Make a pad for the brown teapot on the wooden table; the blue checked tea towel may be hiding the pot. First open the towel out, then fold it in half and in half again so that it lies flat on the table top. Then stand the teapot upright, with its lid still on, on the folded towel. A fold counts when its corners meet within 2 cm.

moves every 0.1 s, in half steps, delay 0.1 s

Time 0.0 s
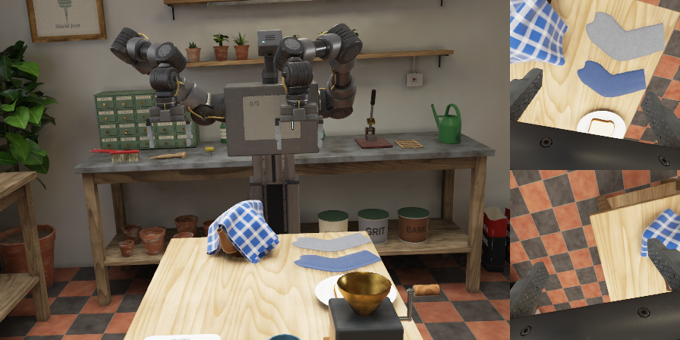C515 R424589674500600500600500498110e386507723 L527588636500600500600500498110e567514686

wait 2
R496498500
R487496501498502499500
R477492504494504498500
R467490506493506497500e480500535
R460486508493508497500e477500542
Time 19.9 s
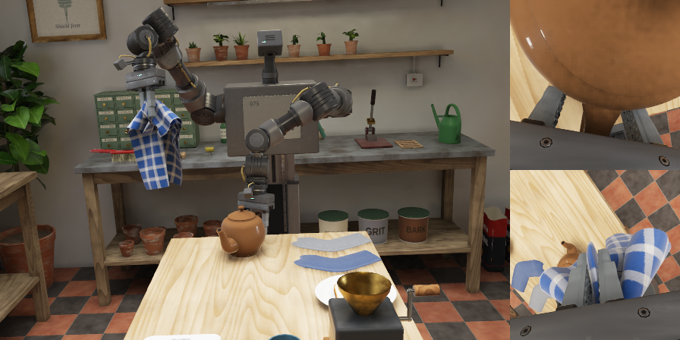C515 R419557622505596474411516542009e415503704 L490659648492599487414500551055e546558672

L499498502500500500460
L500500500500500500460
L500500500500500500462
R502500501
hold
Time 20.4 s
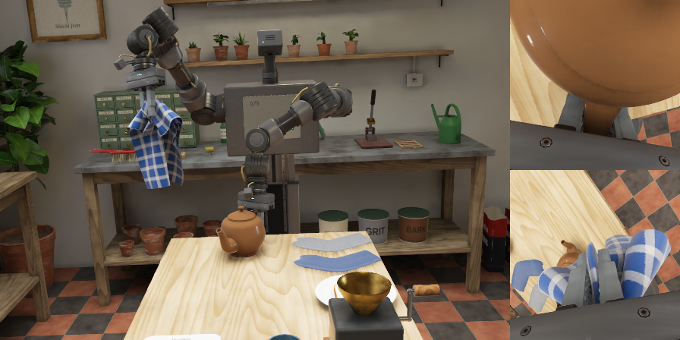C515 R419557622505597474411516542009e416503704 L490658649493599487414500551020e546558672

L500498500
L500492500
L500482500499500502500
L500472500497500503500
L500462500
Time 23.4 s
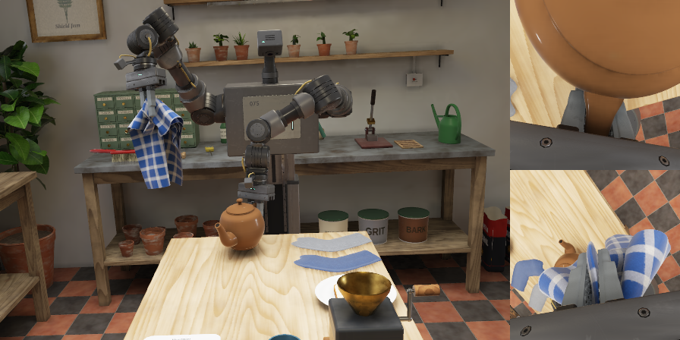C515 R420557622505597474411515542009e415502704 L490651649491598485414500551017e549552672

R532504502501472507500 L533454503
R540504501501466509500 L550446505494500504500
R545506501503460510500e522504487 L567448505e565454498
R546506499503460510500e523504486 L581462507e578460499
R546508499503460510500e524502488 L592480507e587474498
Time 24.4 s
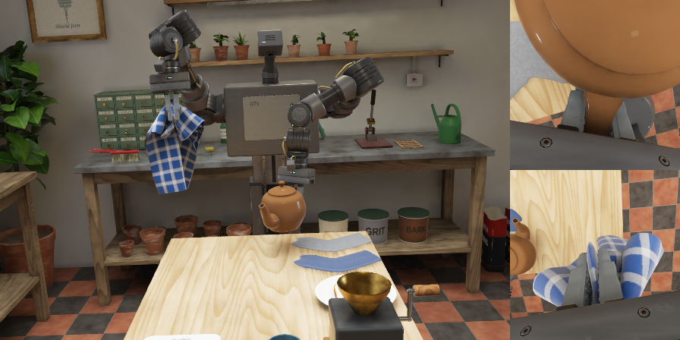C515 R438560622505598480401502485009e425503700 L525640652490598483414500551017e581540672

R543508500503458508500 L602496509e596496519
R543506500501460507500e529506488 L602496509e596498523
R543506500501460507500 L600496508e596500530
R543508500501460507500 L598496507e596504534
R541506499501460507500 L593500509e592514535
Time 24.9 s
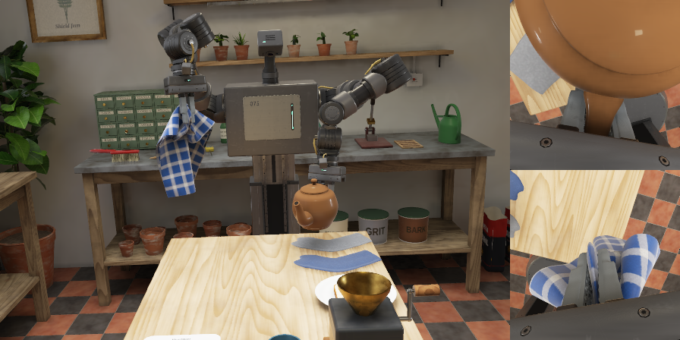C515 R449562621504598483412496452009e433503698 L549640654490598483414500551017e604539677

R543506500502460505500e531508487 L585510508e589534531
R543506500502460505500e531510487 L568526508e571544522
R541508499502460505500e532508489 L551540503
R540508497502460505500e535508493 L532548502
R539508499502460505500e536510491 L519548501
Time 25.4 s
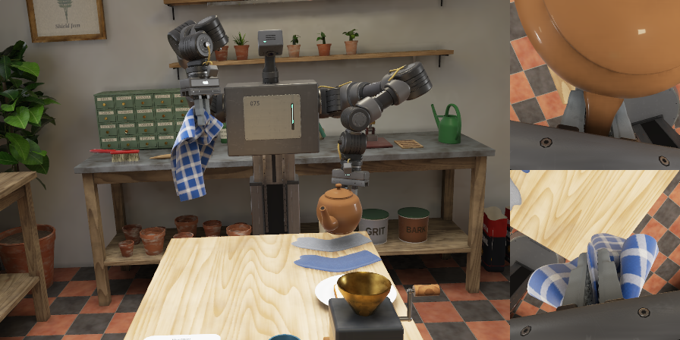C515 R459564621505599486433493426008e441504695 L567647656490598483414500551017e623546683

R541508499502460505500e536510491 L510542502497500501500e506546496
R540506501500460504500e535508494 L506534502500500500500e505548493
R534504501500466504500e529506497 L502522501500500500500e500536494
R525502502501474503500e522504498 L500516500503500499538e496522494
R514502501 L501512503
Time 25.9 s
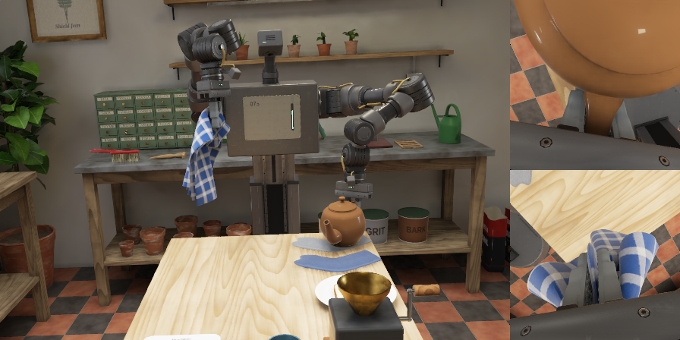C515 R469566620504599489460492409008e449506694 L569656656490598484414500551017e625556682

hold
hold
hold
hold
hold
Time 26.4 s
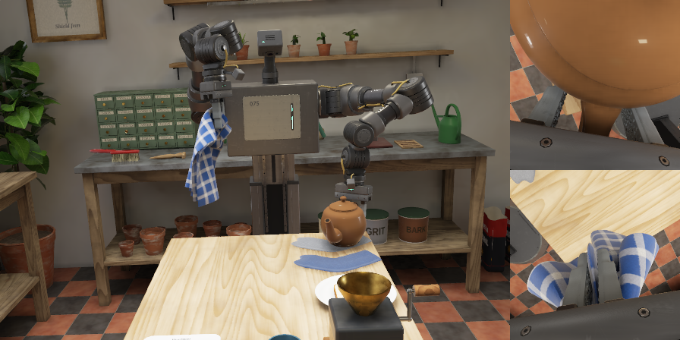C515 R470567620505599490463492407008e451507694 L569657656491599486414500551055e625557682

hold
hold
hold
hold
hold
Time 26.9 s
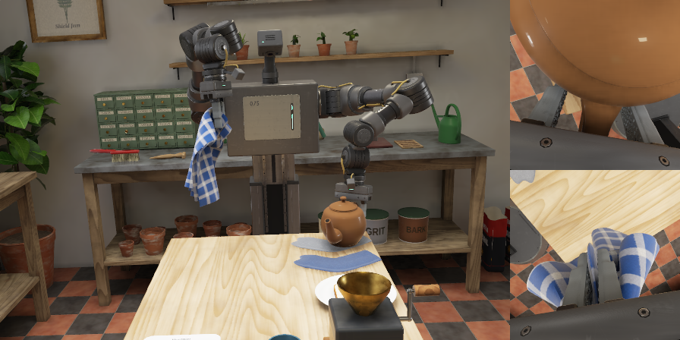C515 R470567620505599490463492407008e451507694 L569657656491599486414500551055e625557682

R497498501
R498498499
hold
hold
hold
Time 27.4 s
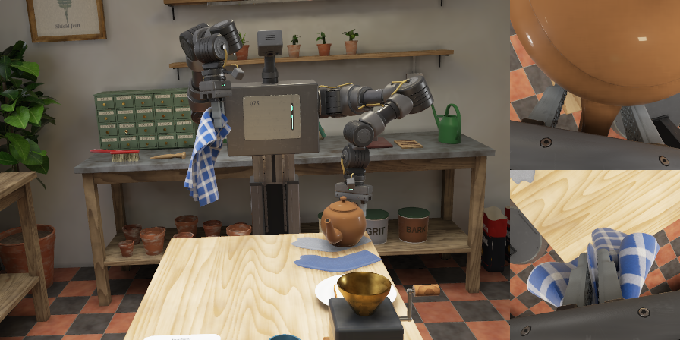C515 R469566620505599489463492407008e451507694 L569657656491599486414500551055e625557682

hold
hold
R523504501500498500500 L501482503
R549510500 L502464505
R584516501499498497500 L505438509
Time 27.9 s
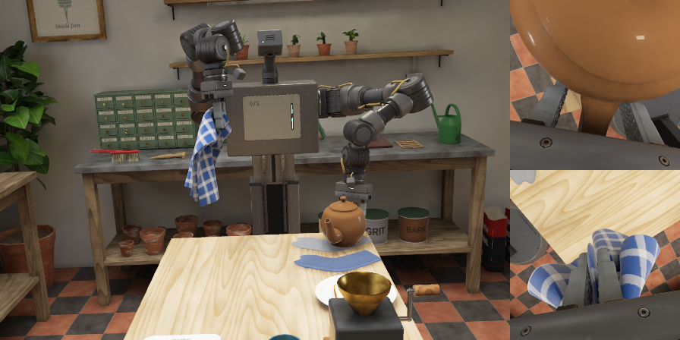C515 R474567620505599490464492407008e453507693 L569654656492599486414500551055e625555683

R605520501498500495500 L508422512
R620526501498500495500 L505408515503498499500
R618532500499500493500 L500406517503494499496
R605552501502500490500 L490408524507484499500e490430520
R586574500504498484500 L478414532510476497491e478432513
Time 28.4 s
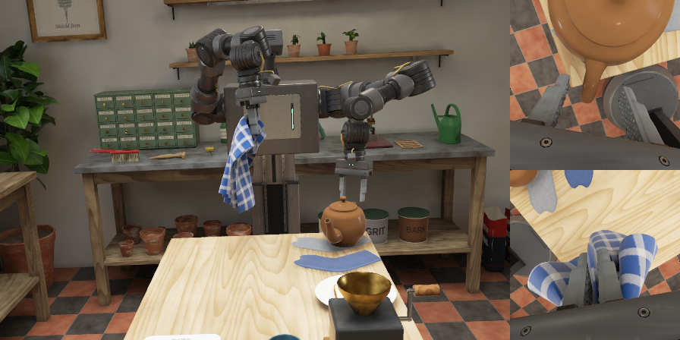C515 R498573621509599489464493407008e464512691 L570635659492599486413500549055e628544687

R556600499508498480500 L468422537512470496500e463434507
R527612498512498477500 L461432538515466495496e458442503
R498618499512498475500 L461438538515464495500e454446501
R478614500510498476500 L462442536513464494500
R455606504506498479500 L470450533511470494500
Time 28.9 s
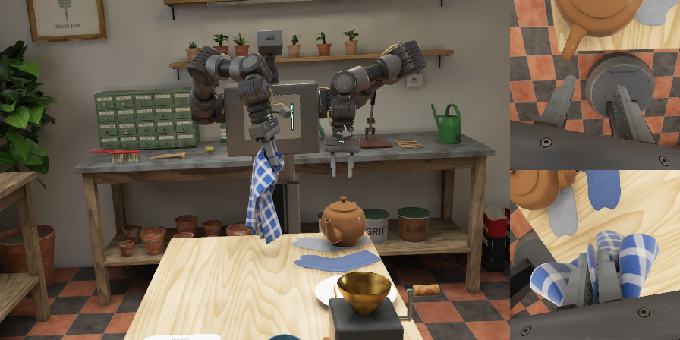C515 R507598621525597497465506407008e458526681 L562618668497600495403498524042e620529689

R439598506504500480500 L477462525509478495500
R425588504501500481500 L488478514505488498500
R417582503500500483500 L495492507502496501497
R414580504500500485500
R416578505500500485500 L502502501500500500500
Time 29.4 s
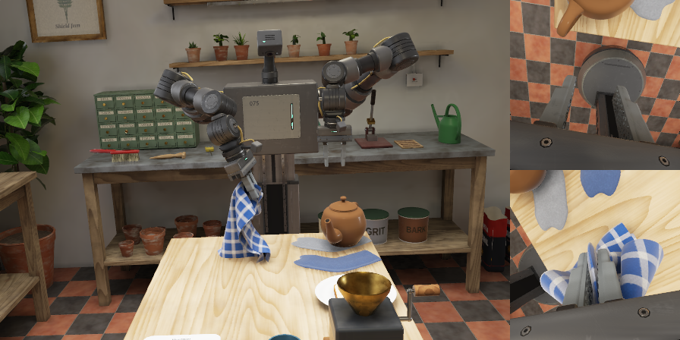C515 R491621621540592499467514407008e430542674 L558611672500600500401500511041e614523689

R416572505500500485500
R414568504500500485500 L500500500
R414566504499500487500
R419560504498500488500
R419556504500500489500
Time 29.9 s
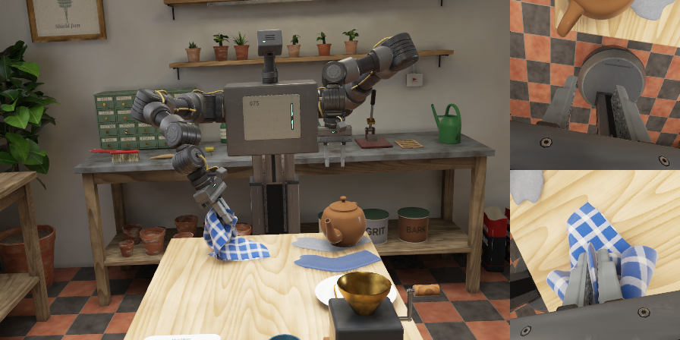C515 R471639622551586499469518407008e409556677 L558612672500600500401500510039e614523689

R419552504500500489500
R419548504500500489500
R419544504499500491500
R419542504499500491500
R419538502499500491500
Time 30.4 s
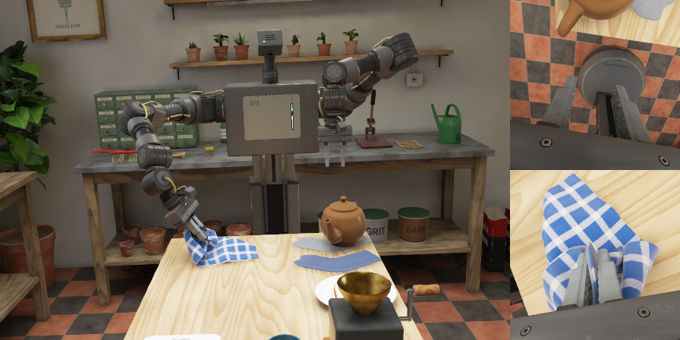C515 R451650622558581499470520407008e396566682 L558612672500600500401500510039e614523689

R419540504501500492500
R421538503501500492500
R436532504500500494500
R452524502500500496504
R474512500499500497500
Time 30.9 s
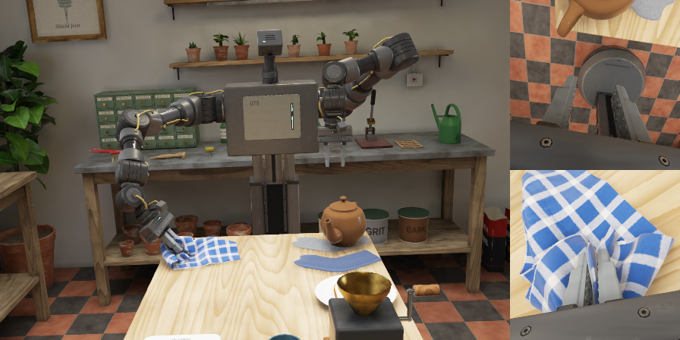C515 R432659622564577499472522407012e391575685 L558612672500600500401500510039e614523689

R489506500500500500518
R500500500500500500500
hold
R502498501
hold
hold
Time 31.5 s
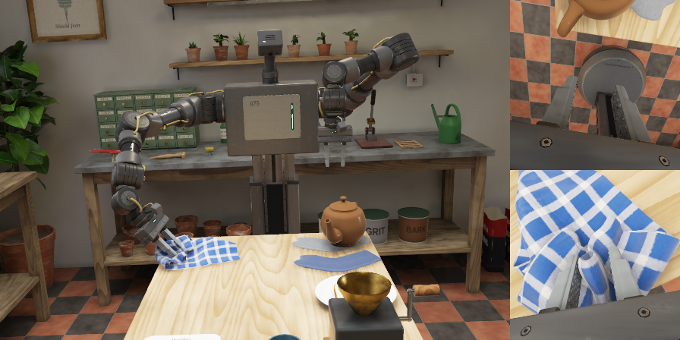C515 R431660623565576499472522407030e391575685 L558612672500600500401500510039e614523689

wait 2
R500498500500500500527
hold
R500492500500500500534
R500474500
R499450502500500500527
R499424502501502507500
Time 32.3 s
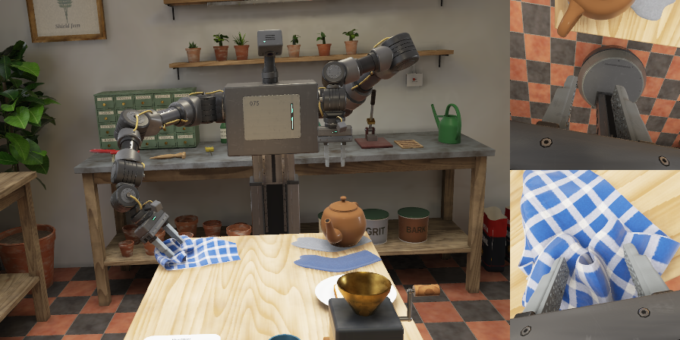C515 R431657622565576499472522407069e391574686 L558612672500600500401500510039e614523689

R500410504504504517500
R501418507507508526500
R503438510509510536500e516428498
R503452510510512540500e527438491
R501456509510514540500
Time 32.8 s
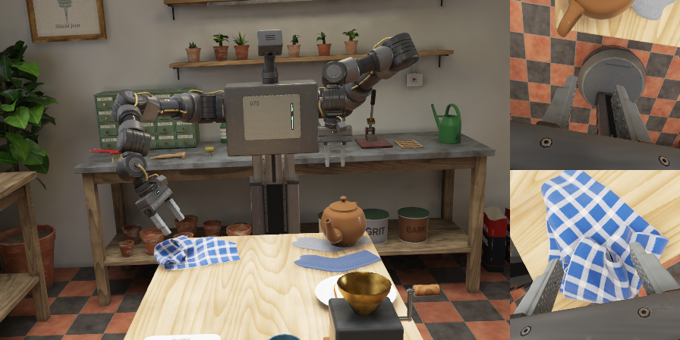C515 R431639624549587499462520410074e390557687 L558612672500600500401500510039e614523689

R500458511508514540500e538448487
R500456511507514542500e543454485
R502456512507514542500e549452485
R503456510505514541500
R501464509503512536500
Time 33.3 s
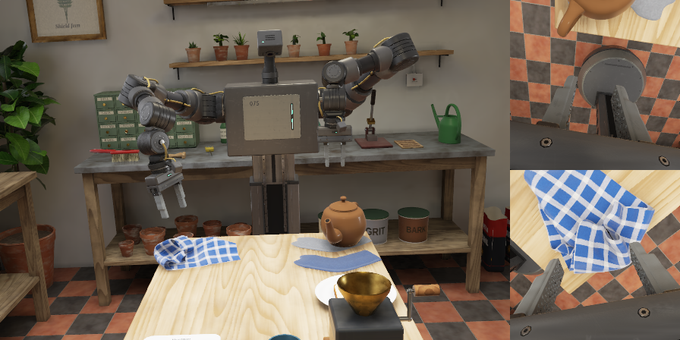C515 R431629626517599500446509416074e398545685 L558612672500600500401500510039e614523689

R501472507502510527500
R500484504502506516500
hold
hold
R498500499
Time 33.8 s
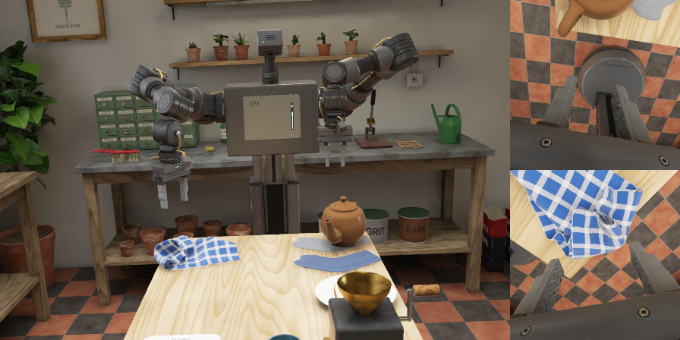C515 R431624628500600500441500419074e407538683 L558612672500600500401500510039e614523689

hold
R507504499500496500500
R519510495500488500500
R536520491500476500493
R552528489500466500500
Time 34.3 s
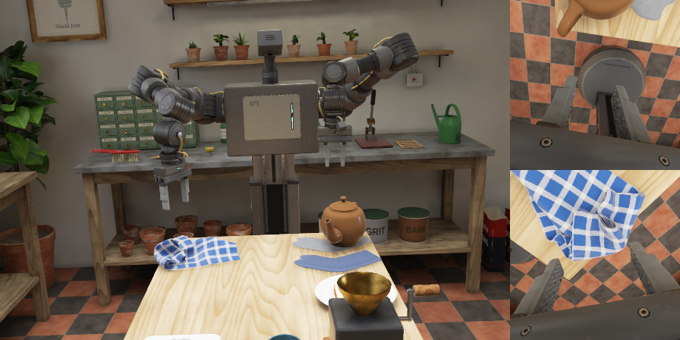C515 R433625627500600500445501417074e408538682 L558612672500600500401500510039e614523689

R564534487500460500488
R566536486500458500500
R567536484500458500495
R564538485498458499500e549532474
R566538486498458499495e550532477
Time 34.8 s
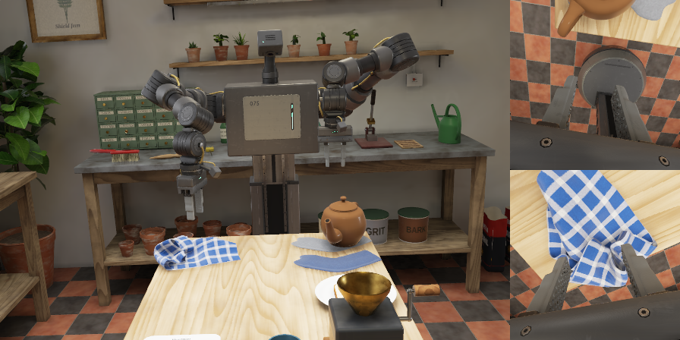C515 R448634624500600501475501403057e420542676 L558612672500600500401500510039e614523689

R564540485498458499500e554532478
R569546484500458500500
R571558483500458500500e569548478
R571572483500460500500e566566479
R562584484500466500500
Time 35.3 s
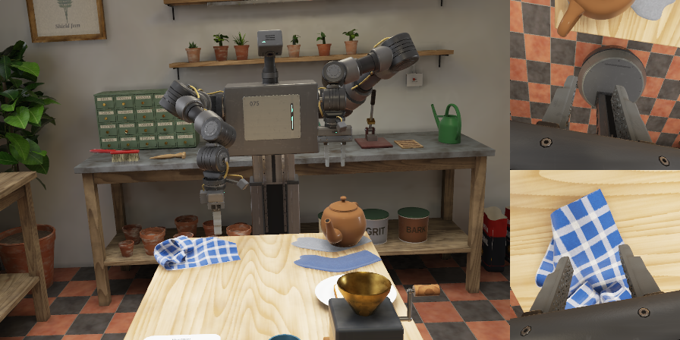C515 R465645620500600501511501401052e435551671 L558612672500600500401500510039e614523689

R546590488500476500497
R526590495498486499497
R509572499498496499497
R502548501
R500522500
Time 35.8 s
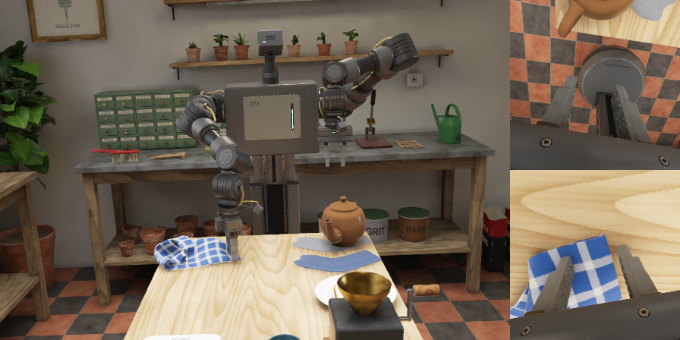C515 R473665618500600501525501403049e446568669 L558612672500600500401500510039e614523689

R500514500
hold
R500514500
hold
hold
R499514502499500497494
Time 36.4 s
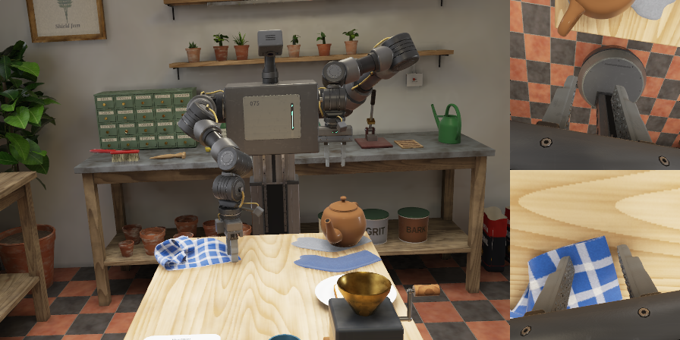C515 R473665618499600501525501403049e448569669 L558612673500600500401500510039e614523689

R499514504499500497485
hold
R499512504496500499485
R497514501
R497514503498500499490
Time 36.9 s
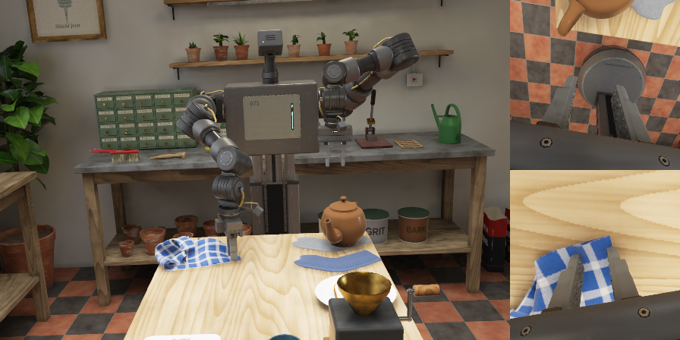C515 R473665620499600501526501403027e447569669 L558611673500600500401500510039e614523689

R499512504
R499512502499500497490
R499514504
R496512505499500497495
R496512505500500500495
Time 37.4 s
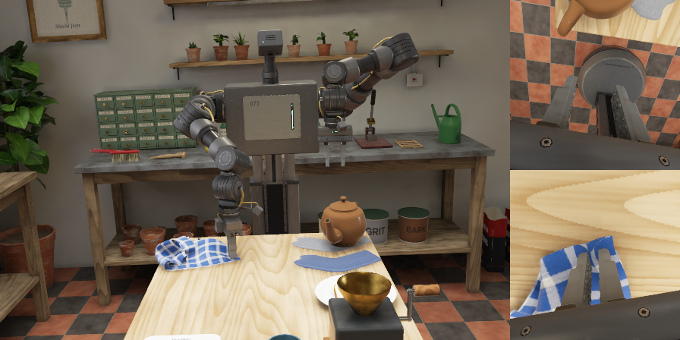C515 R473666620500600500526500403004e445568669 L558612673500600500401500510039e614523689

R497512503
hold
hold
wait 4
R497512503
hold
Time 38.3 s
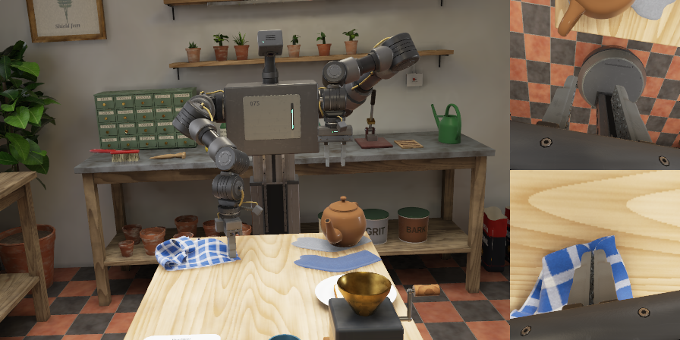C515 R472665621500600500526500403001e444568669 L558612673500600500401500510039e614523689

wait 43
R518510499501502498500
R541510495499502497500
R568510491498502495500
R585508487498502495500
R592508485498502495500
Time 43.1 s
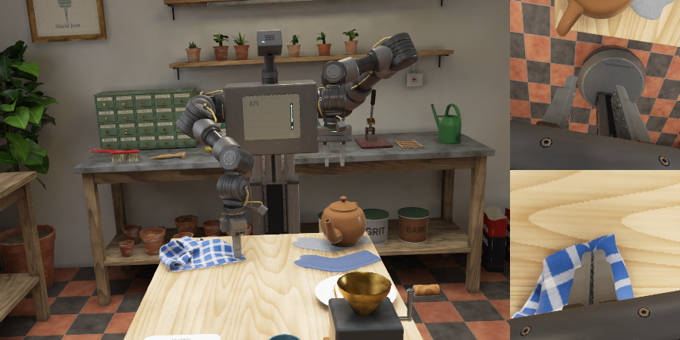C515 R478665620501600499525498403001e448569669 L558611673500600500401500511039e614523689

R594508486496502494500
R592506485496502494500
R589506482496504494500
R567506473494512493500
R543506463492522493500
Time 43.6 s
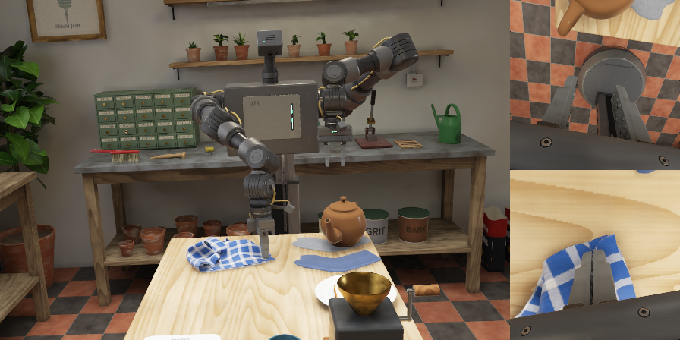C515 R500665616505600496523495403001e468574672 L558611673500600500401500510039e614523689

R503506454490532492500
R475506449490538492500
R455506445490542492500
R450506448492544493500
R445506454494544493500e478516496
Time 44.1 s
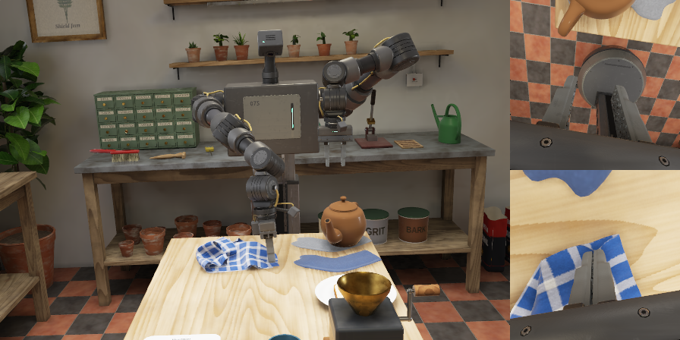C515 R501665606508599488497488401000e474581674 L558611673500600500401500510039e614523690

R441506464497544492500e473514493
R434508471499544493500e464510492
R431508479500546494500e461504491
R429508484502546494500e461502489
R432508486502544494500
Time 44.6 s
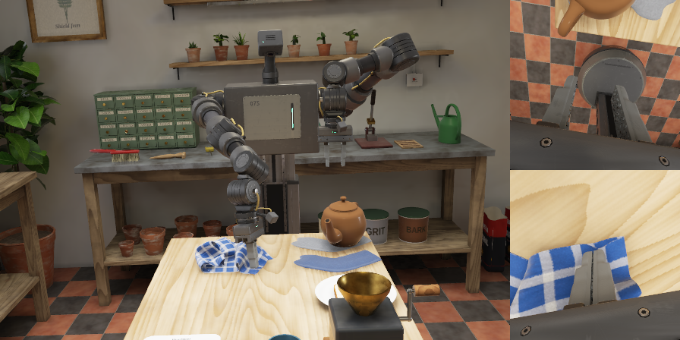C515 R488665598509598482461487409000e468583673 L558612673500600500401500510039e614523689

R439508486501538496500
R450508491503530497512
R467504496503520499500e486502499
R484498498500510500526
R494478500500502500500
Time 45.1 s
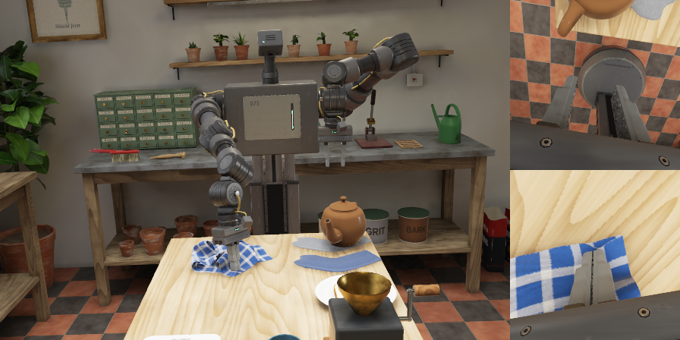C515 R475665595507598482437490423002e463584672 L558612672500600500401500510039e614523689

R500456504502500501523
R509428521504502501500
R520414547509500504500
R532410571514500503500
R539420587517498505500
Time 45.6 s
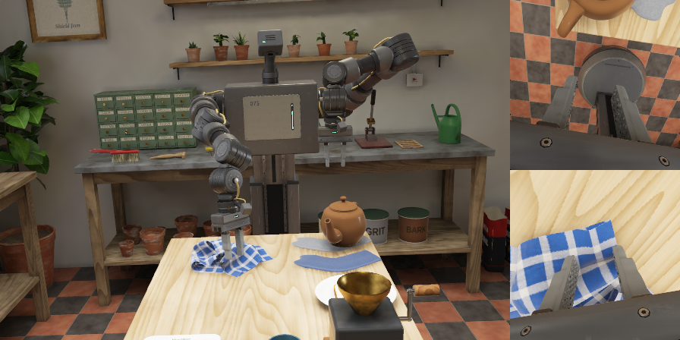C515 R476653599506599484436491424039e457572670 L558612672500600500401500510039e614523689

R543428593517500505500e466426504
R543434593519500506500e486420509
R534446581517500507500e500430511
R525462562513500505500e509446510
R514480536e504470506
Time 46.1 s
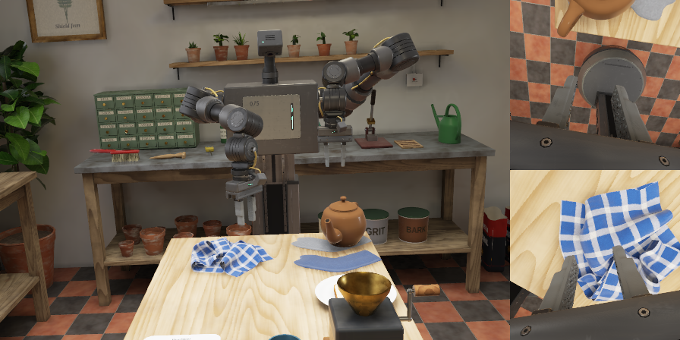C515 R486636619501600497437498422039e449554670 L558612672500600500401500510039e614523689

R503492514
hold
hold
hold
R502504501502510501500
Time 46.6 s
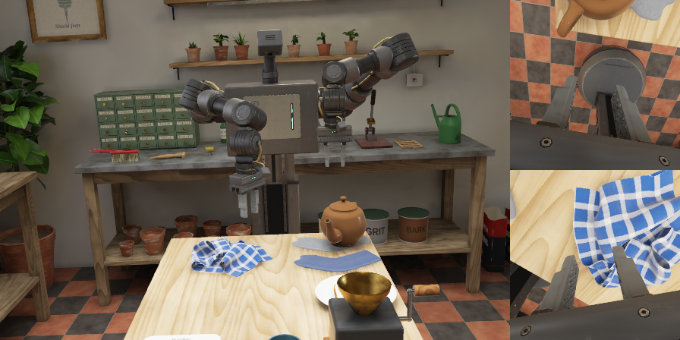C515 R487634624500600500437500422039e450550671 L558612672500600500401500510039e614523689

R504508501502520501500e508500501
R504514500500530500500e506502500
R505516498500538500500
R505518498500542500500
R504518500500544500500
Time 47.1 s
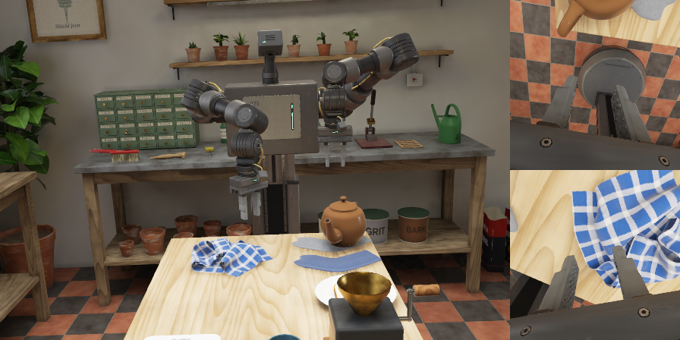C515 R488636624500600500422500438039e452552671 L558612672500600500401500510039e614523689

R504518500500544500500e501512498
R504518500500544500500e507508499
R504518500500542500500
R505516498500542500500
R505516498500544500500
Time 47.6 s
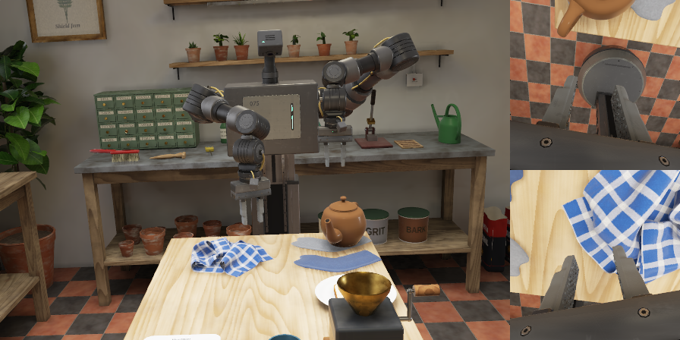C515 R489640623500600501406500467039e453554670 L558612672500600500401500510039e614523689

R507518499500544500500
R504520500500544500500e509508499
R504518500500542500500e509510499
R504516500500542500500
R506518500500544500500
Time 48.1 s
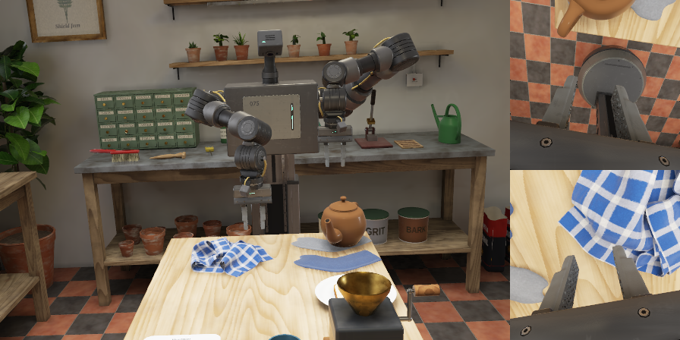C515 R490645623500600501400500503039e454558670 L558612672500600500401500510039e614523689

R504518500500544500500
R505518498500544500500e511512500
R505518498499542502500e509508499
R504518500499544502500
R504518500500542500500
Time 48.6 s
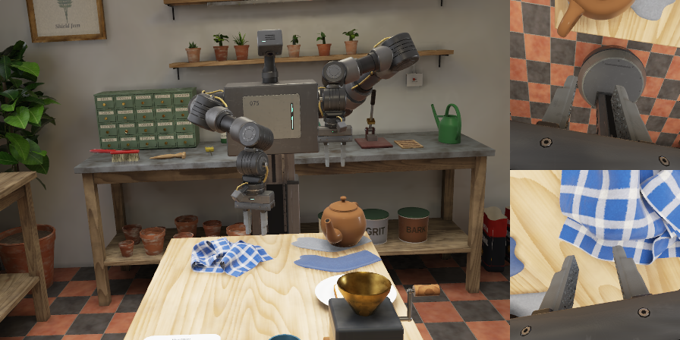C515 R492649623500600501408500539039e456562670 L558612672500600500401500510039e614523689

R505516498500544500500
R505518498500542500500e509510499
R504518500500544500500
R504518500500542500500
R506522500500542500500
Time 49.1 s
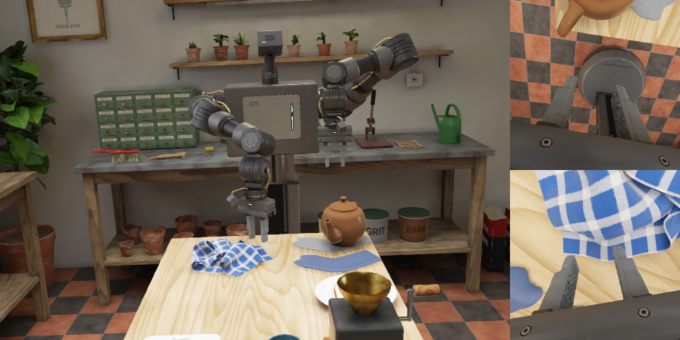C515 R493654622500600500428500569039e458566670 L558612672500600500401500510039e614523690

R504546500500532500500
R502566501500520500500
R500560500
R500536500
R500514500
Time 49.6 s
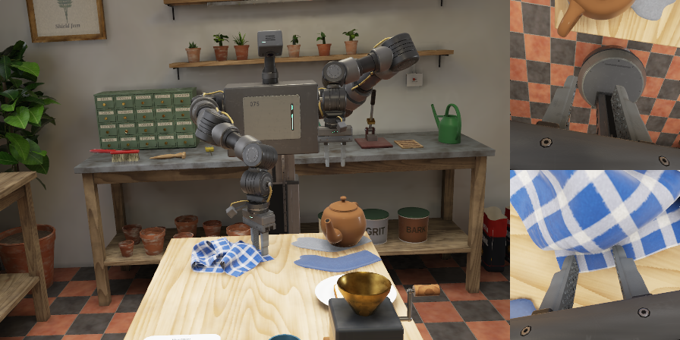C515 R494665622500600501446500584039e461575670 L558612672500600500401500510039e614523690

R501508503
R511508511500490500500
R522508522500478500500
R536508534501466498500
R544508541501460498500
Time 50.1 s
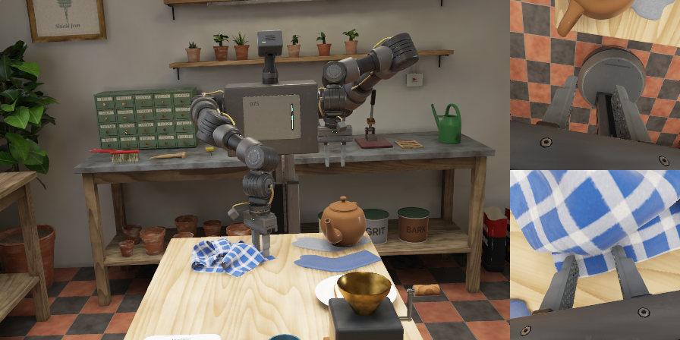C515 R495666624499600500441499581039e462575670 L558612672500600500401500510039e614523690

R542510541501462498500
R536510534501468498500
R522510522501480498500
R511510511499490497492
hold
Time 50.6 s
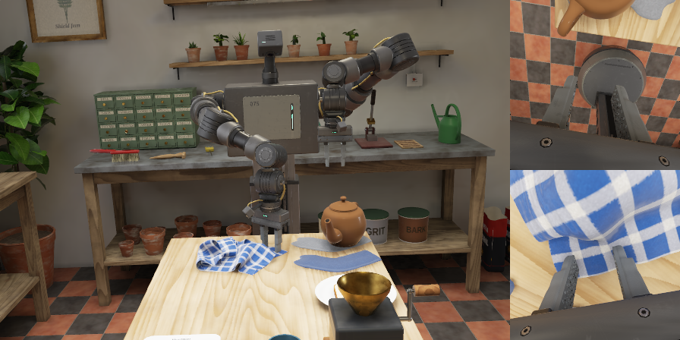C515 R503666632499600500422499563039e462573670 L558612673500600500401500510039e614523690

R503510503501500496500
hold
R504510500501500496493
hold
R504510500499498497492
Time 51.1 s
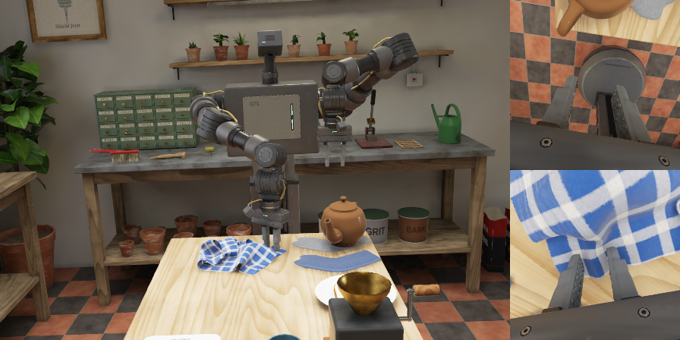C515 R503666632499600500422499562026e462573670 L558612673500600500401500510039e614523690

hold
R502510501501500498493
R503510499501500498500
R503510499501500498494
hold
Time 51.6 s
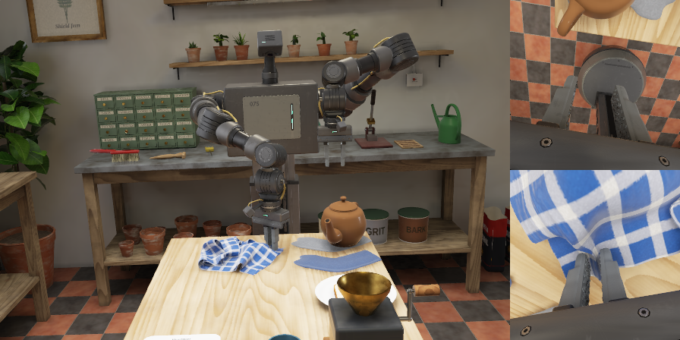C515 R503666632499600500422499562013e462573670 L558611673500600500401500510039e614523690

hold
hold
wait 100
R503492499
R502470501501498498500
R497434503501494498495
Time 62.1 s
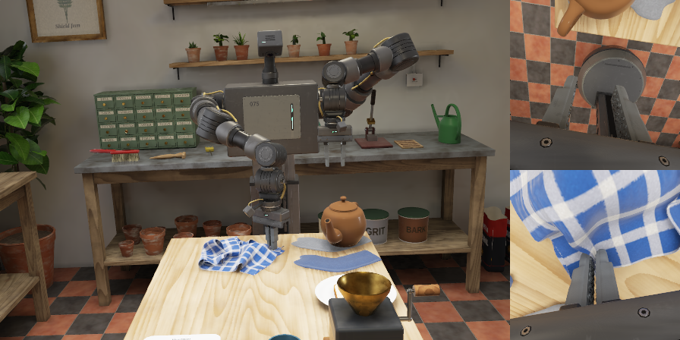C515 R503665632500600500422500562004e461573670 L558612672500600500401500510039e614523690

R491404505500490500500
R486386509498486499500e471404503
R486388514500482500500e475398509
R487410521500476500500e472416510
R494450530502470501500e475448509
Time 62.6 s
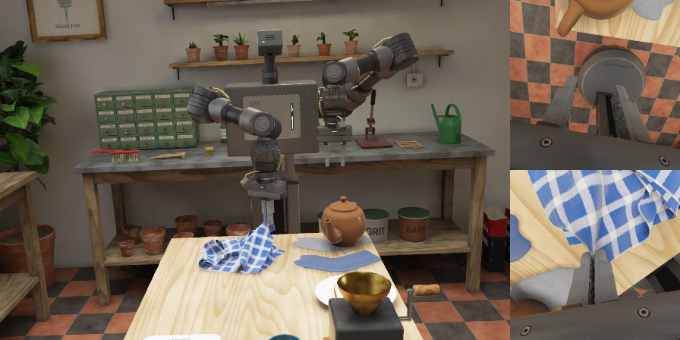C515 R501641634500600500416500554003e455555671 L558611672500600500401500510039e614523689

R504510538502466501500
R512562539500466500500
R519592540500472500500
R521590534501476498500
R520582532500480500500
